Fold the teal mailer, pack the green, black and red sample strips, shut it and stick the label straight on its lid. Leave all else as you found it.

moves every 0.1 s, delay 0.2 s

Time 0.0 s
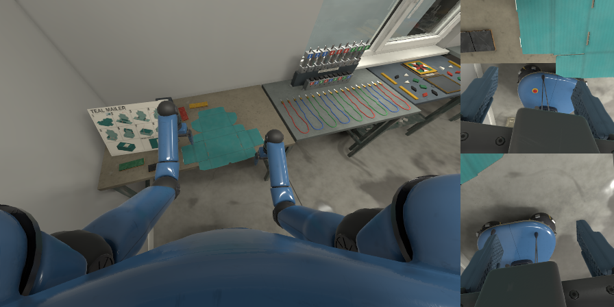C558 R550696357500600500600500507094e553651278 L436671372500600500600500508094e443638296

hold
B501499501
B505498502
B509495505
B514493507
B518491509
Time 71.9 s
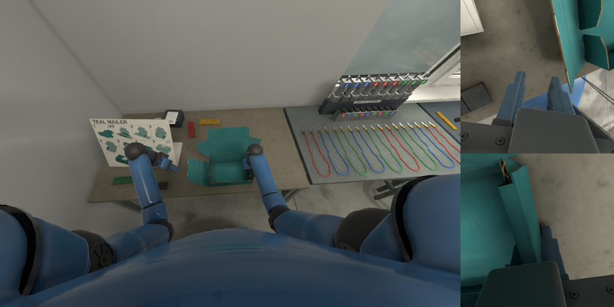C558 R530716352500600500600500509013e549652274 L429684339537592512589470465030e439653262

L502524503491486495500
L503522503492487496500
L508518503493489496500
L520513503494492496500
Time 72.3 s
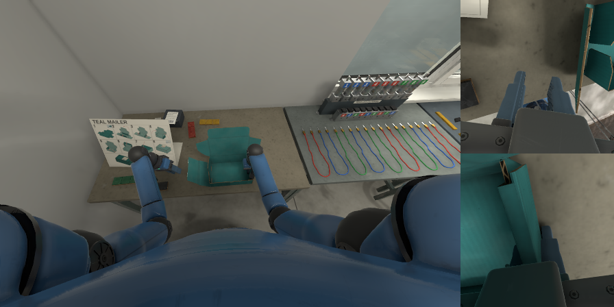C558 R530716351500600500600500509013e549652274 L429696341543590508590457493030e437652264

L532507504495494497500
L541501504496496499500
L545495504497499500500
L537488503
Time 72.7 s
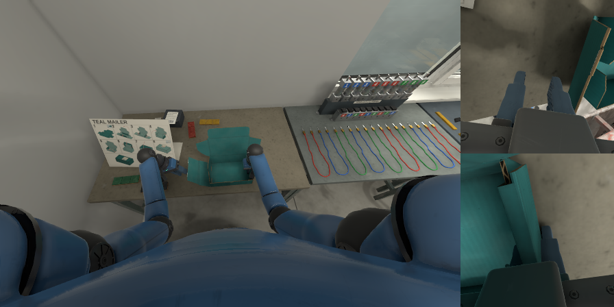C558 R531716352500600500600500509013e549652274 L438701342547588506588453506030e439652264

L526484503500500499500
L523483502501500496500
L525484502501500494500
L529488503501500491500
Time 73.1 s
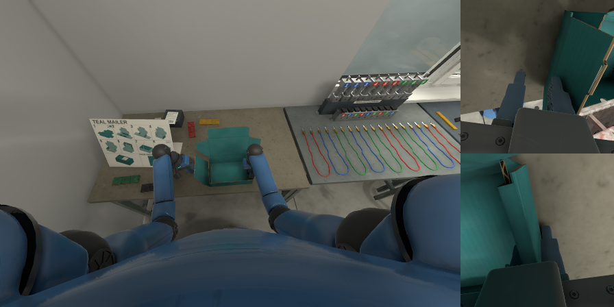C558 R530716352500600500600500509013e549652274 L454696344547588504588453509030e442653264

L532493503501500489500
L529501502501500488500
L523508502501500489500
L516514502501500491500
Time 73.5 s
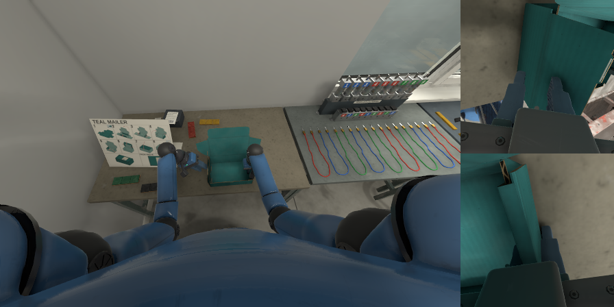C558 R530716352500600500600500509013e549652274 L466691345557582506581442508030e444653263

L511518501
L505519500499500505500
L502519500498500514500
L502519500498500519500
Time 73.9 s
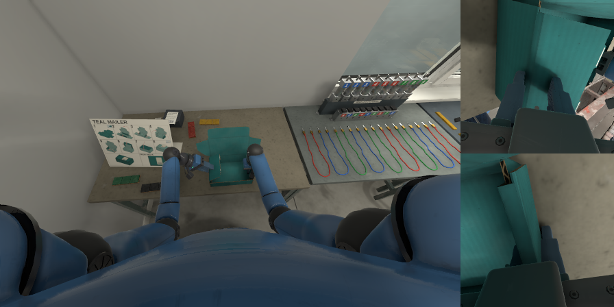C558 R531716352500600500600500509013e549652274 L474696346567574507573432507032e444653263

L502517500498500520500
L501516499498500519500
L501519499498500519500
L502519499498500519500
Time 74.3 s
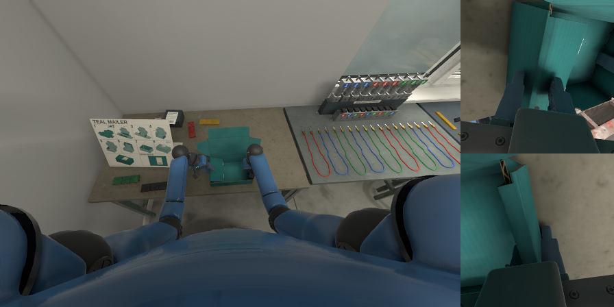C558 R530716352500600500600500509013e549652275 L475701347549587505587451508033e447653265

L502514500498500519500
L502515500498500519500
L501518500499500518500
L498518500499500513500
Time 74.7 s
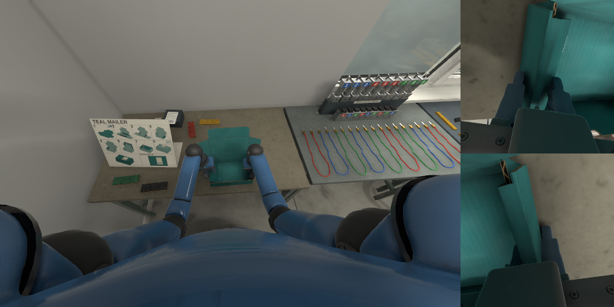C558 R531716352500600500600500509013e549652274 L475706346522598502597478509032e451652266

L496516500499500508500
L496511500
hold
L499501500500499500497
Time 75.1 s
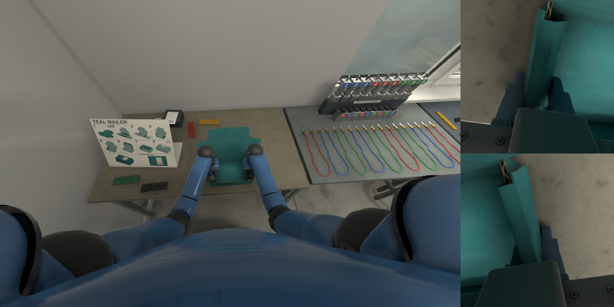C558 R530716352500600500600500509013e549652274 L474713346501600500600499509031e454651269

L499500500500499501496
L499500500500500501509
hold
hold
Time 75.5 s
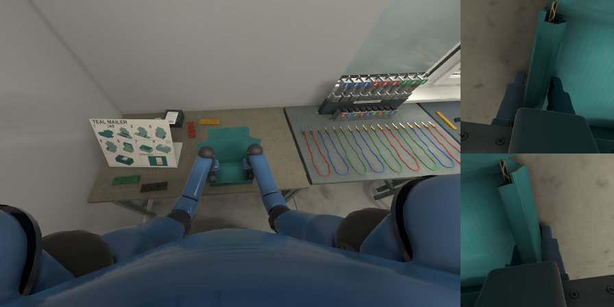C558 R530716352500600500600500509013e549652274 L474714346500600500600500510031e454651269

L500500500500500500500
hold
hold
L499502500500500500490
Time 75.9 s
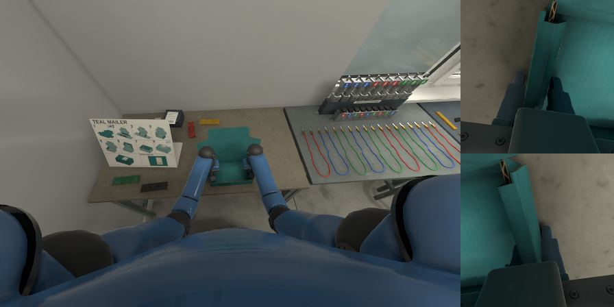C558 R530716352500600500600500509013e549652274 L474714346500600500600500509030e454651269

L499503500500500500490
L498503500500500500470
L498502500
hold
L501501500
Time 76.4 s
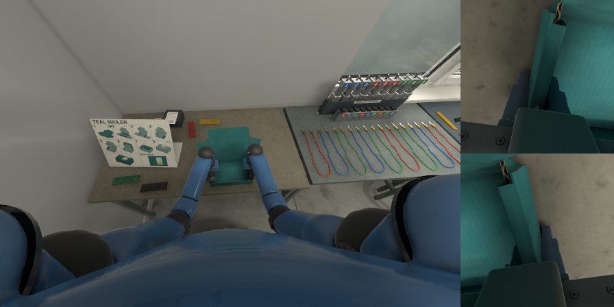C558 R531716352500600500600500509013e549652274 L473714346501600500600499509018e453651268

hold
L501500500
hold
hold
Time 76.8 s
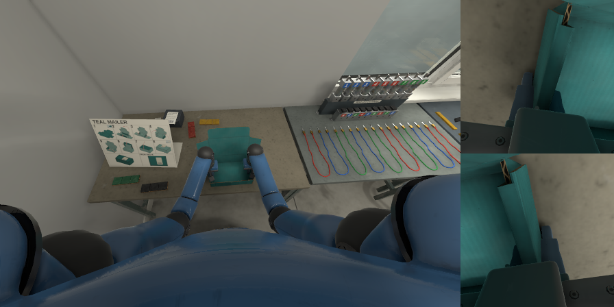C558 R531716352500600500600500509013e549652274 L472714346500600500600500509013e453651268

L501499500
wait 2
L502503501
L502506501
L502508501
L501510501
L501509500
L501507500
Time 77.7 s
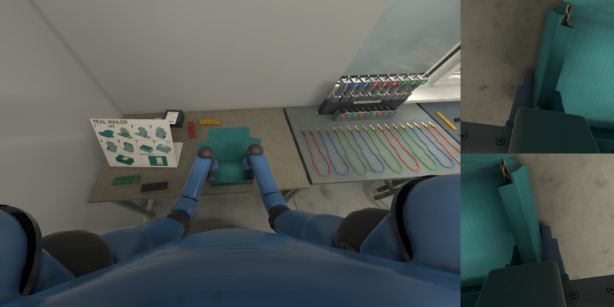C558 R531716352500600500600500509013e549652275 L472714346500600500600500509013e453651270

hold
hold
R498501501500499500540 L502506500499500500540
R498501501500499500540 L502506500499500500540
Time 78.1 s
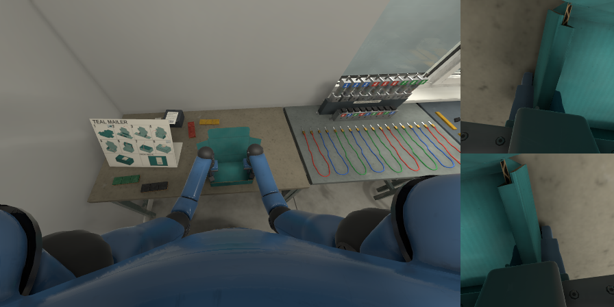C558 R531716352500600500600500509013e549652274 L472714346500600500600500509013e453651269

R498501501500500500540 L502506500499500499540
R499501501500500500540 L501504501500500499540
R500501501500500500540 L499500501500500500540
R500501500500500500540 L499500499500500500536
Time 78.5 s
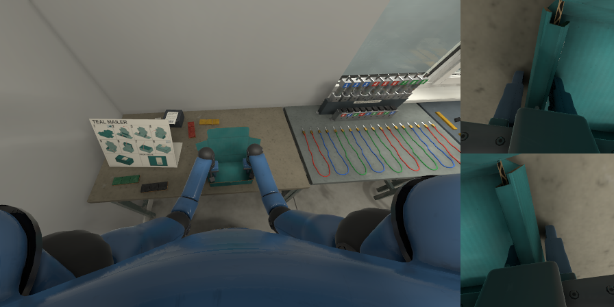C558 R530716351500600500600500509036e549652274 L473716346501600500600499509048e453651268

R499501500500500500533
R499501500
hold
hold
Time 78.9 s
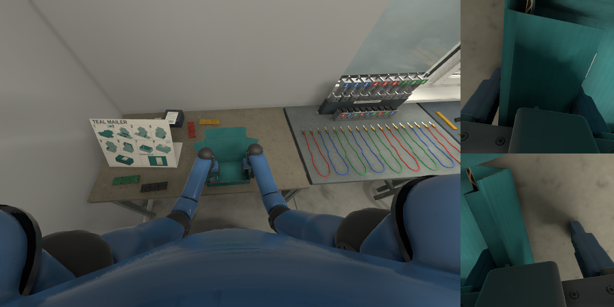C558 R530716352500600500600500509083e549652274 L473716346501600500600499509084e453651268

hold
R500500500 L500499501
hold
L500499500
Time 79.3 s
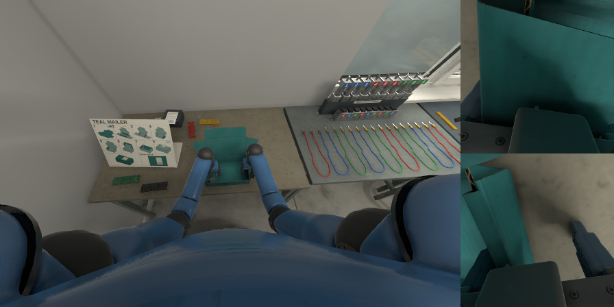C558 R530716352500600500600500509083e549652274 L473716346501600500600499509085e453651268

R500499500 L501498499
R500497500 L501497499
R500489500 L500490500
R500478500 L498478500
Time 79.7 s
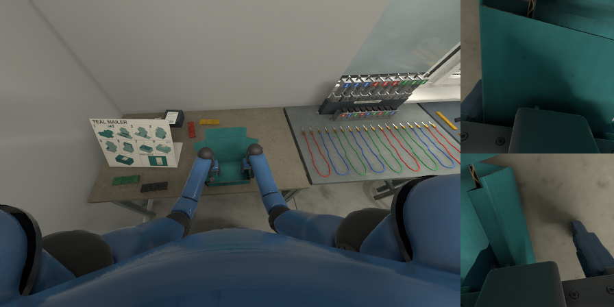C558 R530716351500600500600500509084e549652274 L473715346501600500600499509084e453651268

R502468500 L496468500
R507462500 L493462499
R514465501 L486465498
R522474502 L478474498
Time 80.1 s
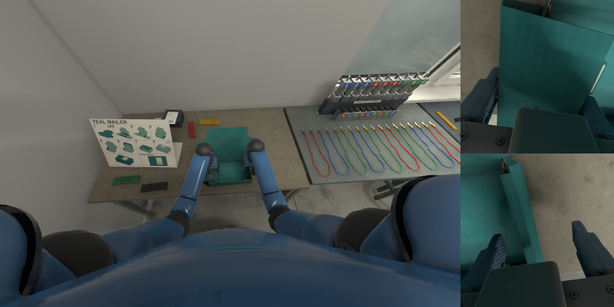C558 R531705351500600500600500509084e549652273 L471704346501600500600499509084e453651268

R522486503 L478487498
R515500502 L484500499
R508511501 L491510500
R504517500 L497517500
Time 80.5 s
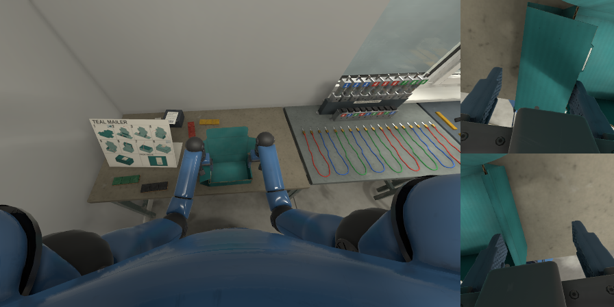C558 R539695353500600500600500509084e551652275 L463695345501600500600499509084e451652267

R502518500 L500516500
hold
hold
hold
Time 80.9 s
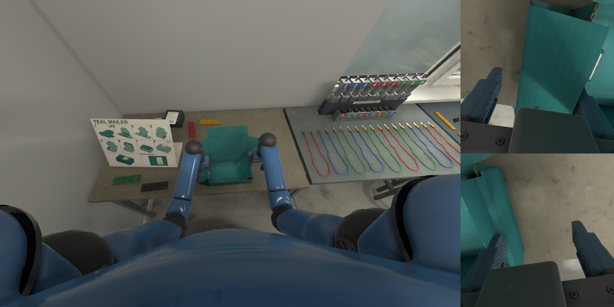C558 R541697354497600501599503510083e552652277 L462701346501600500600499509084e451652268

R502516499
hold
hold
L501501504
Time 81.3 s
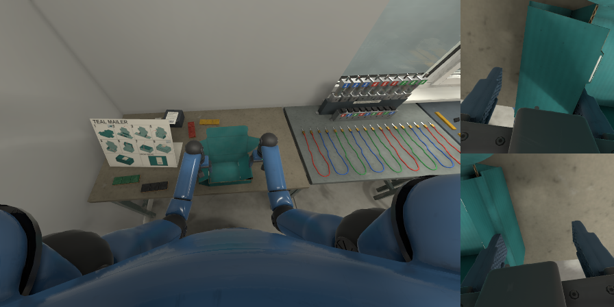C558 R541697354495600500599505510084e552652276 L462701345501600500600499509084e450652267

L501502505
hold
hold
L500500502
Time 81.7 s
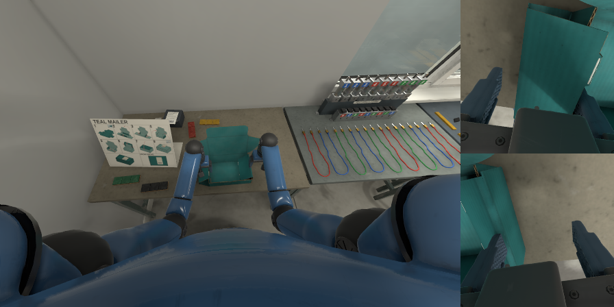C558 R541697354495600500599505510084e552652276 L462701346501600500600499509084e451652268

hold
hold
hold
hold
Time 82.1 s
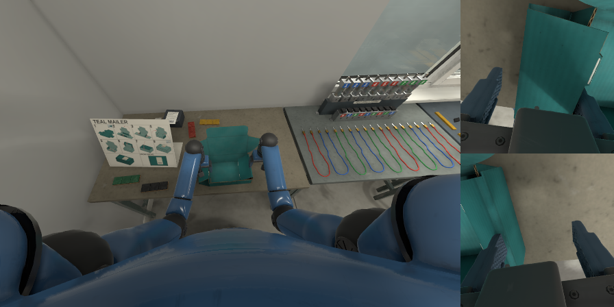C558 R541697354495600500599505510084e552652276 L462701346501600500600499509084e451652268

hold
hold
hold
R502503500 L500489502
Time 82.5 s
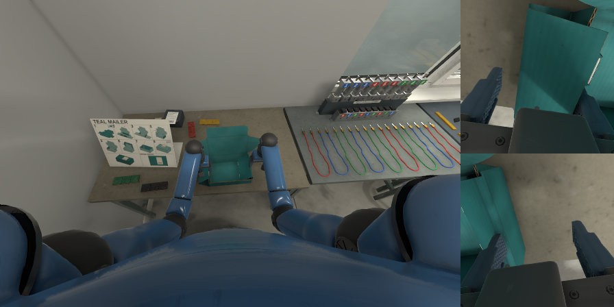C558 R541697354495600500599505510084e552652276 L462701346501600500600499509084e451652268

R502493500 L500478502
R497492500 L497484502
R493497500 L494497499500499500500
R495502499500499498500 L495503498
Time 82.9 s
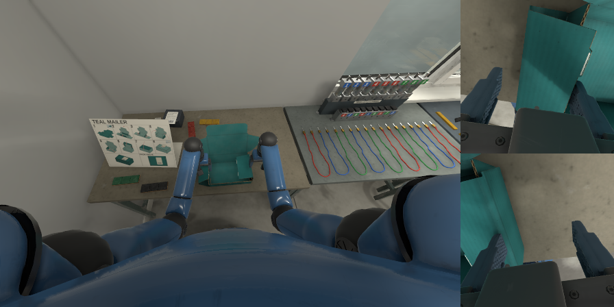C558 R541695352498600500600502509084e551652274 L461695345501600500600499509084e450652267

R498506500 L498507499
R500513500500500500500 L499513500
R501520500 L500517500
R502521500 L500513501
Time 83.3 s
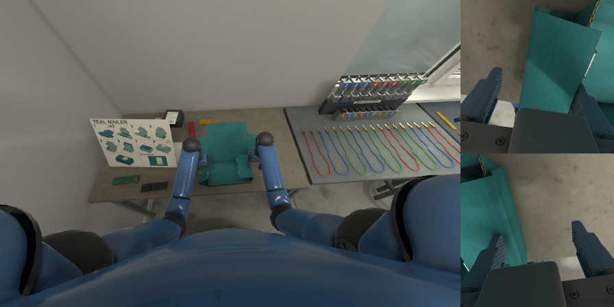C558 R539696353500600500599500510083e551652276 L460697346501600500600499510084e450652268

hold
hold
hold
L501501503
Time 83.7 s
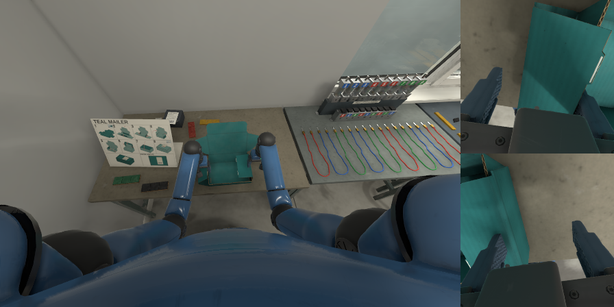C558 R538697354495600500599505510084e552652277 L460701346501600501600499510084e450652268

hold
L501501504
L501502504
L501502504
hold
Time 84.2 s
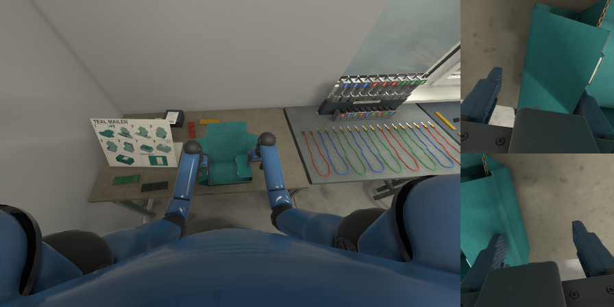C558 R538697354495600500599505510084e552652277 L460701346501600501599499510084e450652268

hold
hold
R504506500 L501489503
R504495501 L501478503
R502495503500499495500 L501485503499499500500
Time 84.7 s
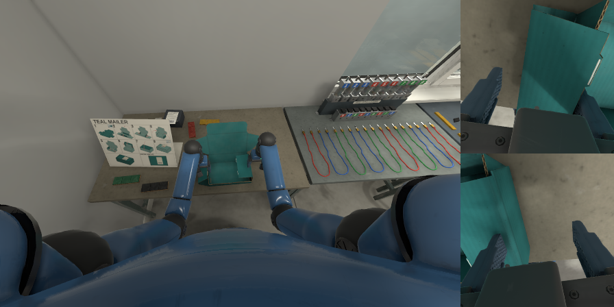C558 R538697354495600500599505510084e552652277 L460701346501600501599499510084e450652268

R500498504
R500502502501499498500 L500503499
R500506500 L500507499
R500514499 L500513500
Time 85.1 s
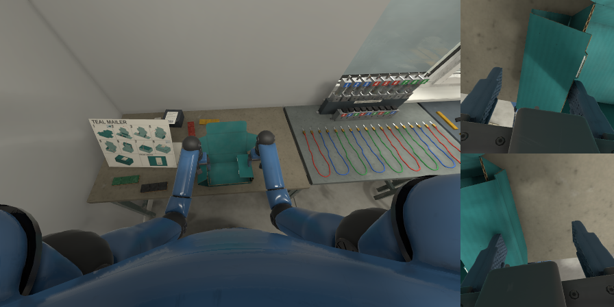C558 R539695353499600499599501511084e551651276 L460695345501600499599500511084e450652267

R501520499 L500517501
R502521499 L500513502
hold
hold
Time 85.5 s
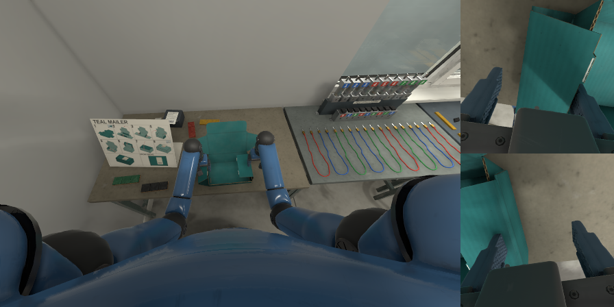C558 R538696356497600501599502512084e551652278 L460700346501600500599499511084e450652269

hold
hold
L505487503501500501510
L509474505502501501500
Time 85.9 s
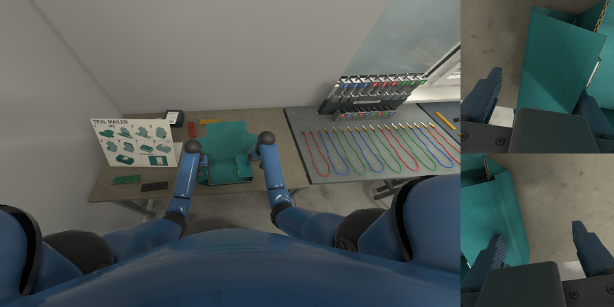C558 R538697356495600500599505512084e551651278 L460701347501600500599499511084e450652269

R504519499 L510471506503507500500
L508475505503514500500
L506486504502515501500
L504496504500512501500
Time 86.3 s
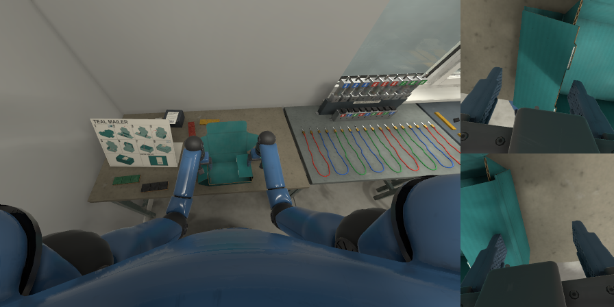C558 R538697356495600500599505512084e551651278 L463692347500600503600500506084e451652269

L504500504499512501500
L504501504499514501500
L505501504500515501500
L505501504500515501500
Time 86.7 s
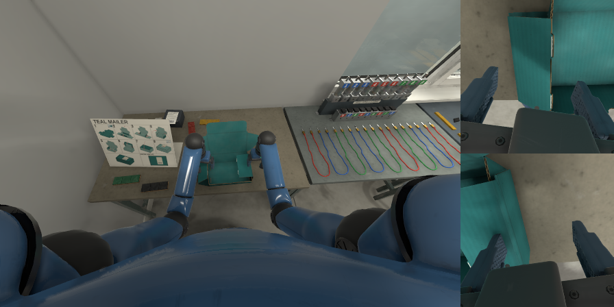C558 R538697356495600500599505512084e552651278 L465687348500600505599501485094e452651270

L505501503500516501500
L505502503499517501500
L506502504499518501500
L506501504500518501500
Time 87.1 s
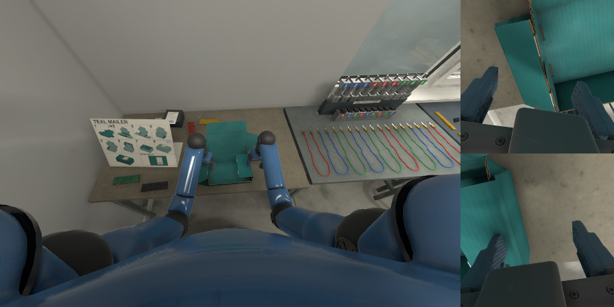C558 R538697356495600500599505512084e551651278 L467687348500600506593502462094e452651270

L506501504500518501500
L505502504499518501500
L505502504499517501500
L506502504500517501500
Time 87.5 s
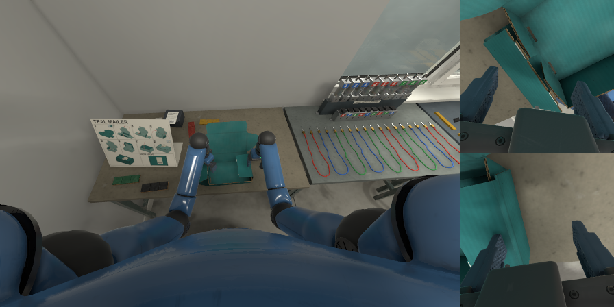C558 R538697356495600500599505512084e551651278 L469687348500600506578504438094e453651271

L506502504500518501500
L505502503499518501500
L505501503499517501500
L506501504500517500500
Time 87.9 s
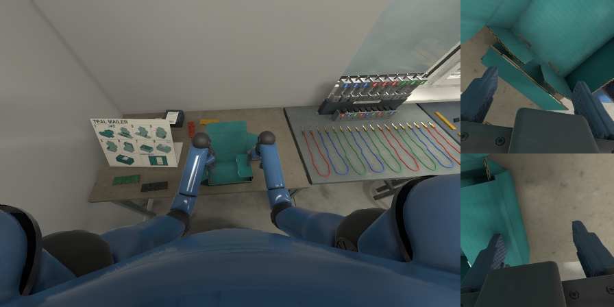C558 R538697356495600500599505512084e551651278 L471687349500600506558505419094e454651272

L505502504500516500500
L504503503499514501500
L504503503499512501500
L504505503499511501500
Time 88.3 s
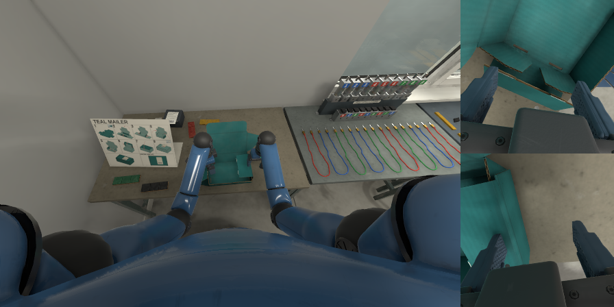C558 R538697356495600500599505512084e551651278 L473687349500600505535505407094e454651272

L505513503497512500500
L504520503495512500500
L495516503496507500500
L487508502
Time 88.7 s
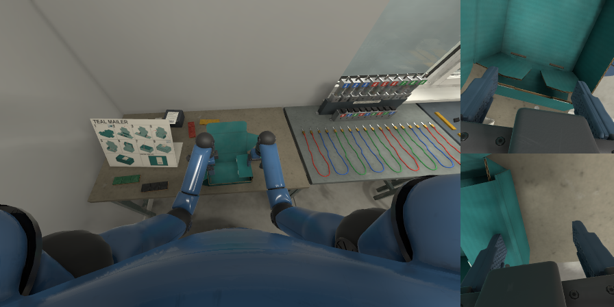C558 R538697356495600500599505512084e551651278 L475690349500600503517503401094e455650273

L490504501
L497502502500500500500
L500502503
hold
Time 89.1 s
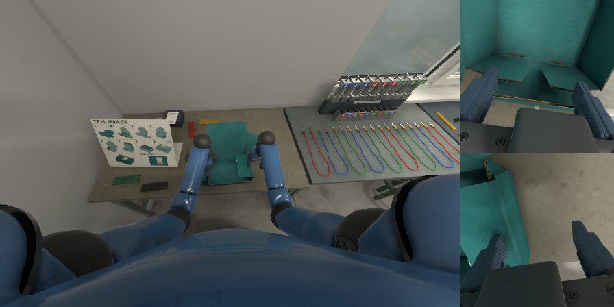C558 R538697356495600500599505512084e552651278 L472694349501600500510500401094e454650273

hold
hold
hold
hold
hold
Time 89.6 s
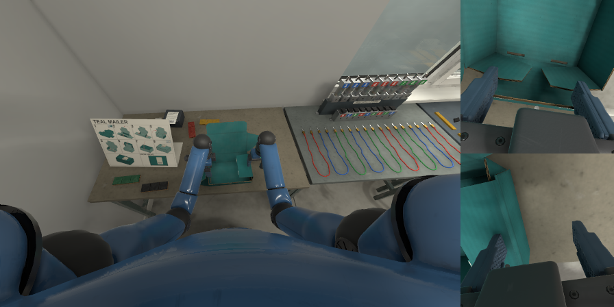C558 R538697356495600500599505512084e551651278 L471694349500600500510500401094e454650273

L499506502
L498510502
L498511503
L500511503
hold
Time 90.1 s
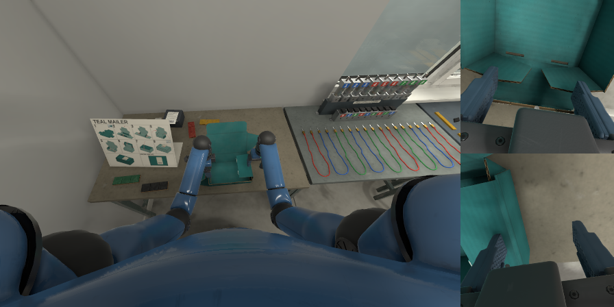C558 R538697356495600500599505512084e551651278 L471697349500600500510500401094e454651272

L500509502
hold
hold
hold
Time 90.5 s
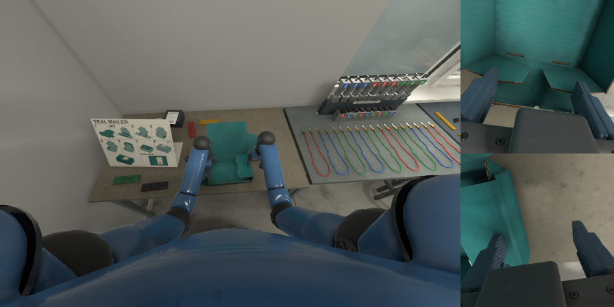C558 R538697356495600500599505512084e551651279 L471697349500600500510500401093e453651273

R498516498499501501460 L500510502499500500461
R493514498498502508460 L500511502
R490512498497501512460 L501512502
R488509498498500514500 L500513501
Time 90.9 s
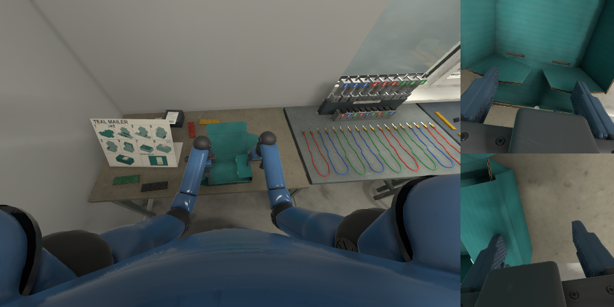C558 R537697356489599500599511511084e552652278 L471697349500600500511500401092e453651273

R486506498498500516500 L499511498
R486500499498500518500 L499508498
R489498500498500518460
R492498500498500518469 L499507498
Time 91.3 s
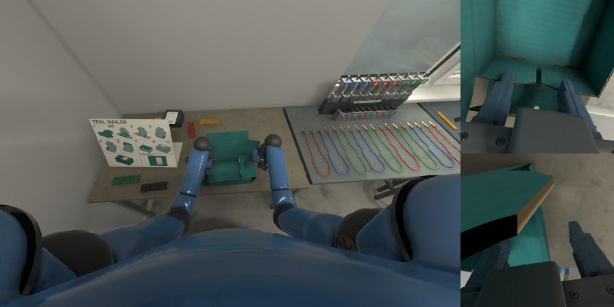C558 R531700353467594496594534510068e553652276 L471699348500600500510500401056e453651271

R493498500499500517500 L499508498
R493498500499501516500 L499509498
R494498500498500514500
R495497501499500511500 L499510497
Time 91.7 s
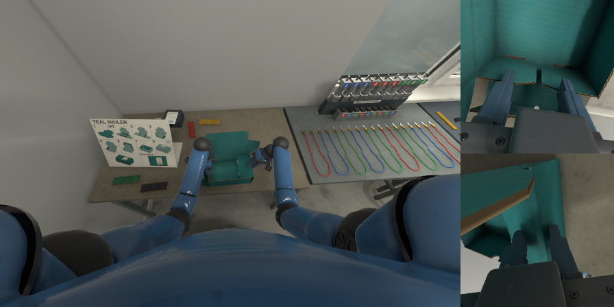C558 R528699353443582494581557509030e556652277 L470699348500600501510501401055e453651271

R497498501499500507500
hold
R498501501500500500500
hold
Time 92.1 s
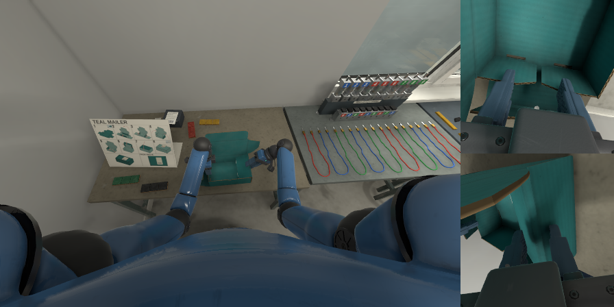C558 R526698353432573493572569507031e557651278 L470699349500600501510501401055e453651271

hold
R497507500501500492500
R496513500502500485500
R495514500503500482500
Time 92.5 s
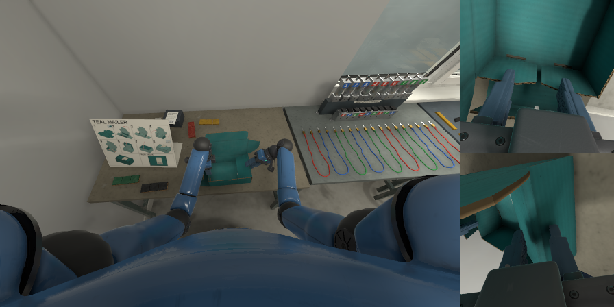C558 R526698353433574493574567508031e557651278 L470699349500600501510501401055e453651271

R495513501505500483500 L499511498
R496511503506500486500
R496510503505500490500
R496508504505500492500
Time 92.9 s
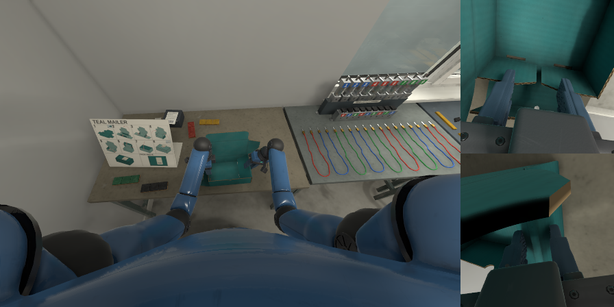C558 R526702354455589499589545511031e554652275 L470699349500600501510501401054e453651271

R496507505505501492500
R496507506506501492500
R496507506507501492500
R496506506508501492500
